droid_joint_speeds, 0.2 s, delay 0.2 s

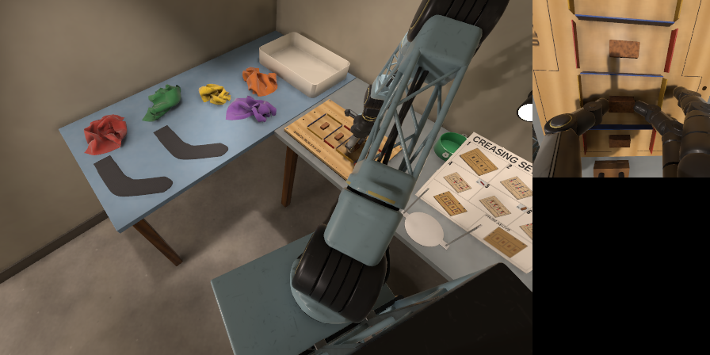R joints 54 51 8 101 -13 25 37, 522 -511 43, 5 -4 -100, 27 -96 5, 39, tips 0 -31 176, 30 94 176, 0 30 178, -30 95 176. Torso joints 583. Base. Head -25 56. Camera 4 173 922, 50 -23 -83, -42 -91 0

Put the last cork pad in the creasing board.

[0.00, 0.00, 0.00, 0.00, 0.00, 0.00, 0.00, 0.72, 0.000, -0.014, 0.000, 0.000, 0.010, -0.005, 0.000, 0.013, -0.002, 0.000, 0.010, -0.005, 0.000, 0.000, 0.000, 0.00, 0.00, 0.00]
